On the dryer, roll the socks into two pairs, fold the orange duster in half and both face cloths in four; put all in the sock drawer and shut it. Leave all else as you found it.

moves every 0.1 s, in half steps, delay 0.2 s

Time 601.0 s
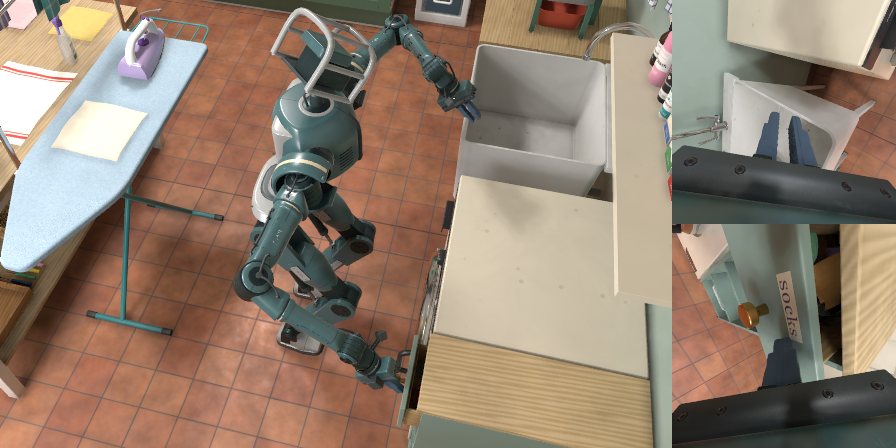C552 R546914433564576484574435483000e450839470 L609857634567572480431570520013e549831716

R518504498500500498500e517494494
hold
hold
hold
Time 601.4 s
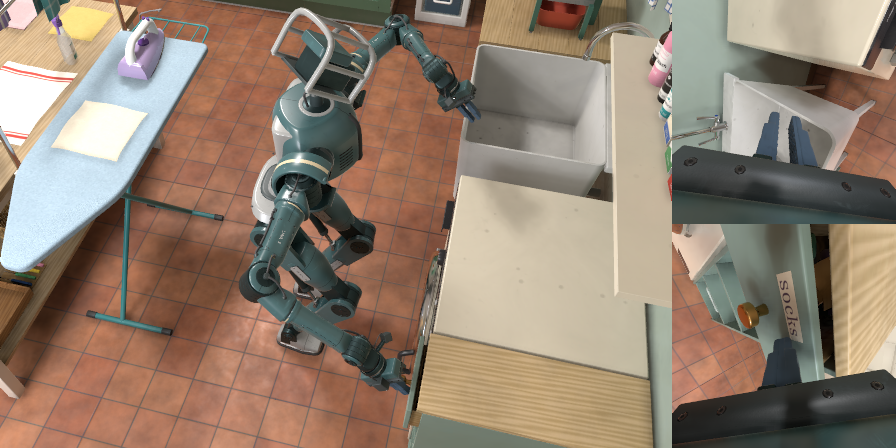C552 R549915433565574484572433483000e452838469 L609857634567572480431570520013e549831716

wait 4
R508504501
R512504499
R514504498
R516504498
R518504498
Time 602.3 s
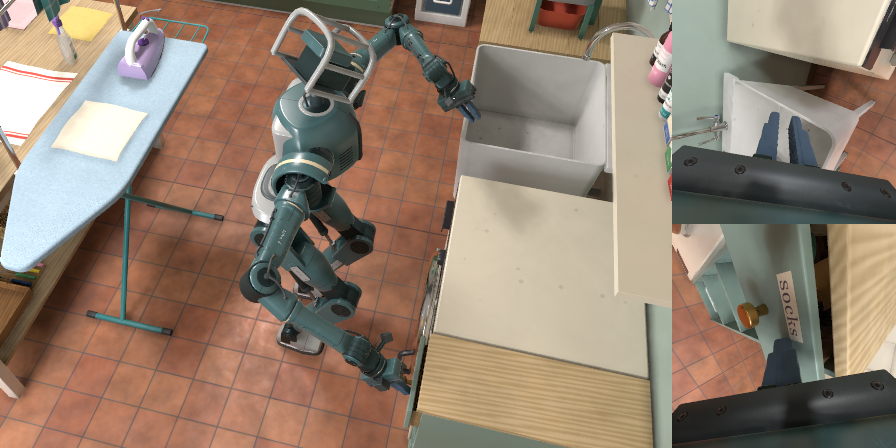C552 R549915432565574484573433483000e453838468 L608857634567572480431570520013e549831716

R518502498
R518504498
R516504498
R516504498
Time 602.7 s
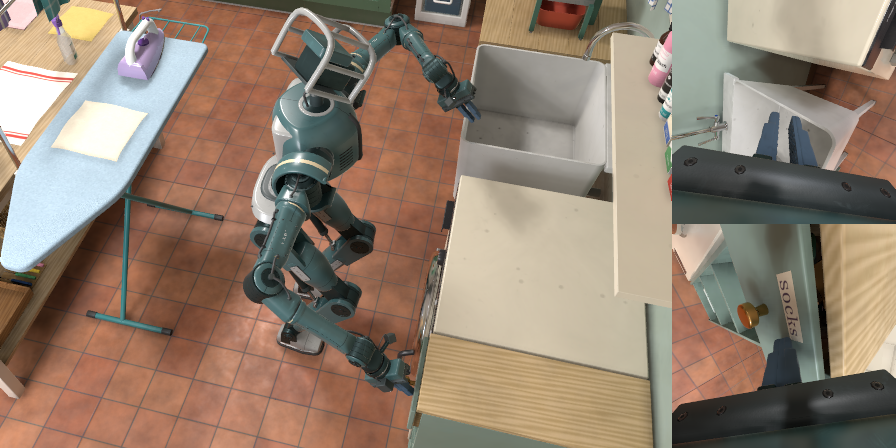C552 R552914432565574484573433483000e456838468 L609857634567572480431570520013e549831716

R514504498
R514504498
R512504499
R512504499
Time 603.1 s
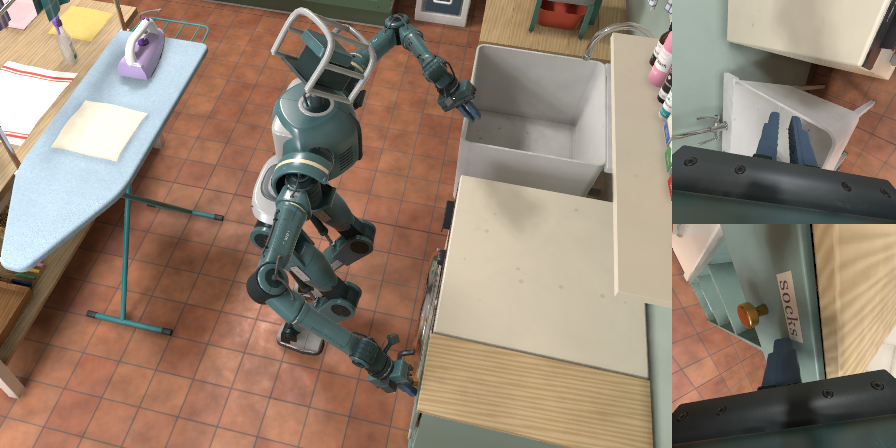C552 R554914431565574484572433483000e458837467 L609857634567572480431570520013e549831716

R512504499
R512504499
hold
R512504499
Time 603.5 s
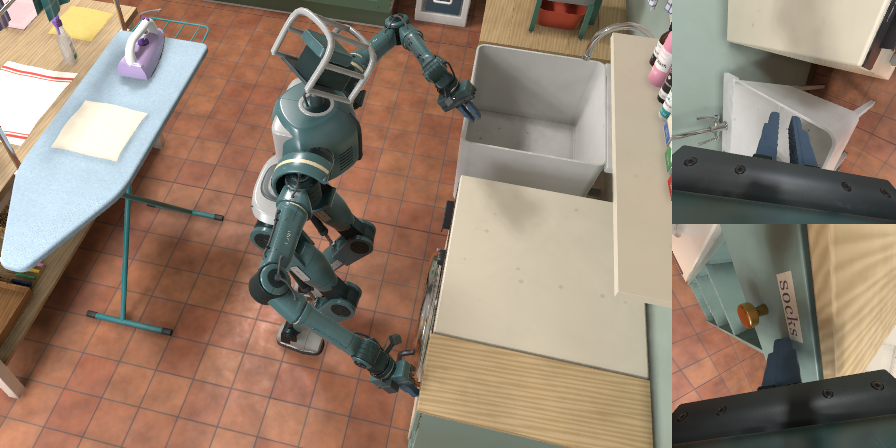C552 R555914431565574484572433483000e459837467 L609857634567572480431570520013e549831716

R514504498
R514504498
R502502500500500500500
hold
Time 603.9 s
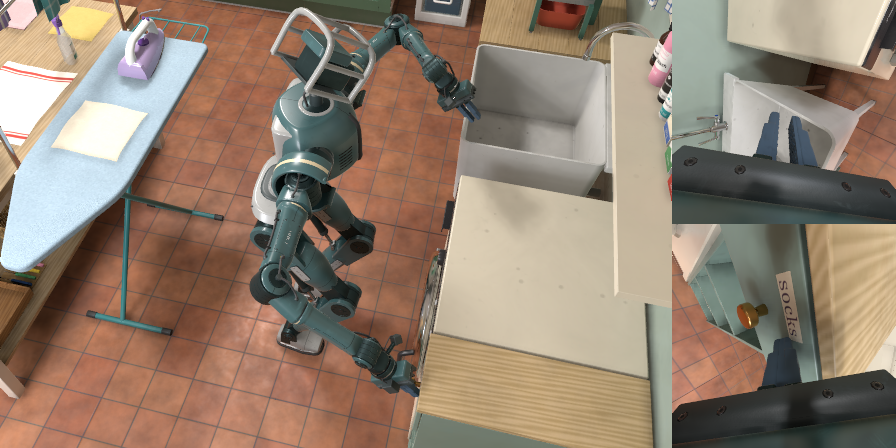C552 R555914431565575484573433483000e460837467 L608857634567572480431570520013e549831716

hold
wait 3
R502502502
R496500502
R489496505
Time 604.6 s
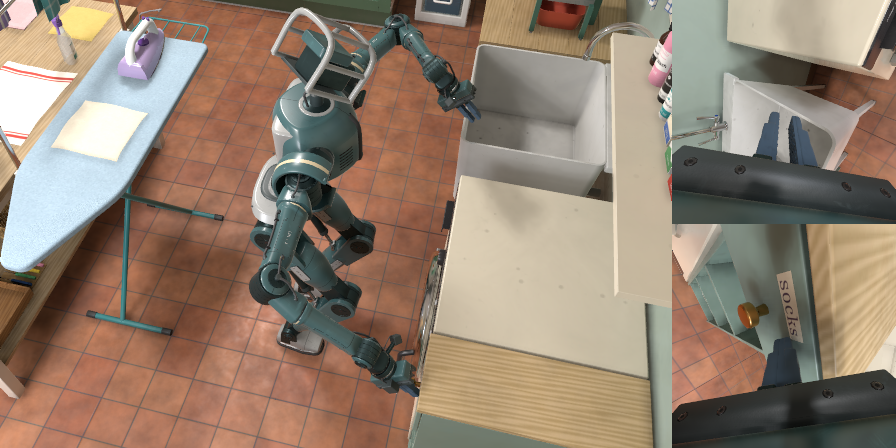C552 R555914431565575484573433483000e459837467 L609857634567572480431570520013e549831716

R479490507
R470486506
R470484506
R480490504
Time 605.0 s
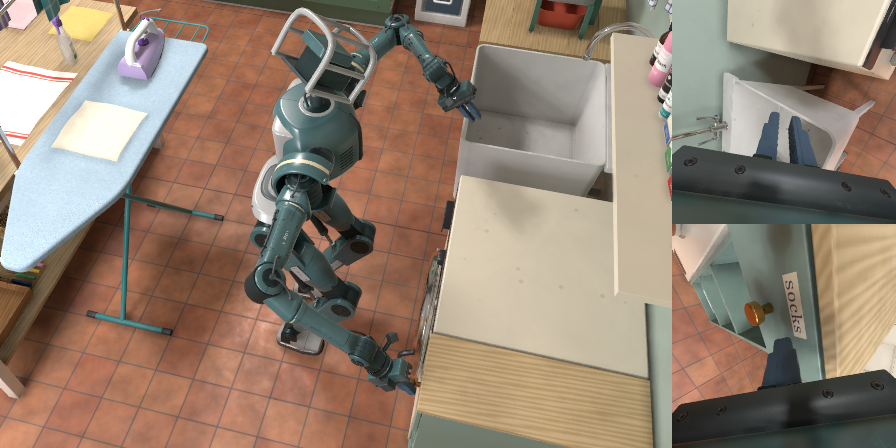C552 R551913432565575484573433483000e454838468 L609857634567572480431570520013e549831716

R492496503
hold
hold
R480488504502500502540e481494506
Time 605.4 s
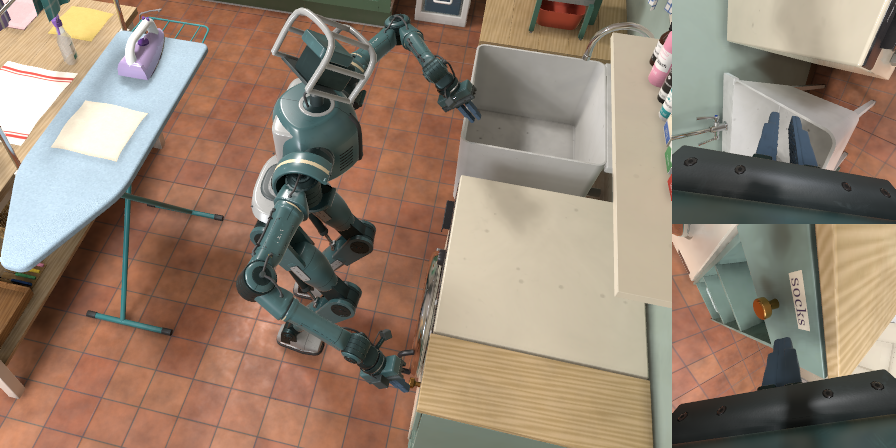C552 R548911433565575484573433483000e450838470 L609857634567572480431570520013e549831716

R461476511502500504540
R450468516501500506540
R452466520501498506540
R452464520503498506540
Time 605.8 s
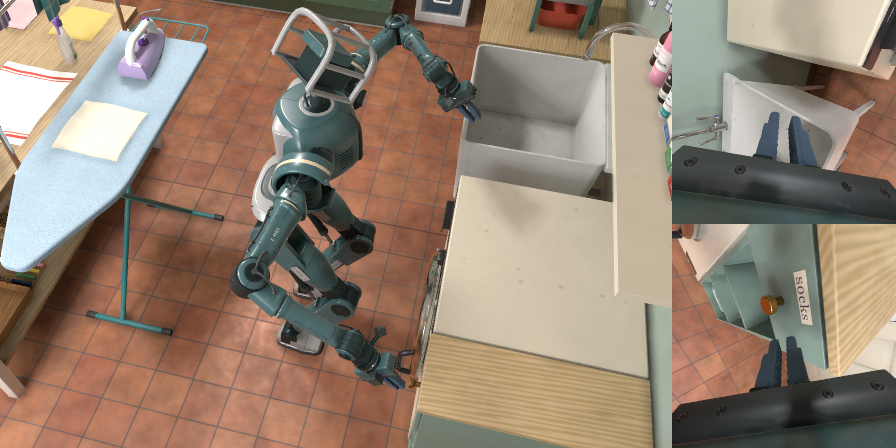C552 R541907435563576485574435483017e443837473 L609857634567572480431570520013e549831716

R454462520503500506540
R456460517503500508535
R458460517503500508500e461498527
R460458517503500508500e465504526
